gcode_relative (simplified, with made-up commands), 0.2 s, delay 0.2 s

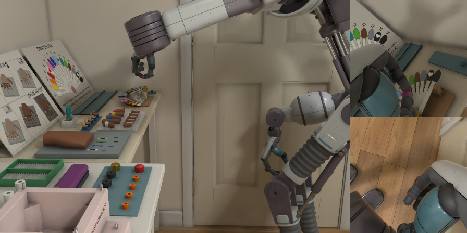R 166 -155 446, -62 -13 -77, 75 17 -63, 37, tips 21 29 153, 30 87 155, 6 87 154. L 716 165 882, 4 1 -100, -100 0 -4, 1, tips 24 -42 133, 27 -72 136, 9 -56 79. Base. Camera -383 1488 1204, 55 -79 -28, -82 -57 -2

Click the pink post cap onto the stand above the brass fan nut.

T1 G91 G1 X0.0 Y0.0 Z0.0 A0.0 B0.0 C0.0 S36.9
T2 G91 G1 X-4.8 Y6.4 Z-5.0 A0.2 B0.1 C0.0 S0.0
T2 M100 (thumb) -0.9 3.8 1.2
T2 M100 (index) -0.9 -2.6 1.4
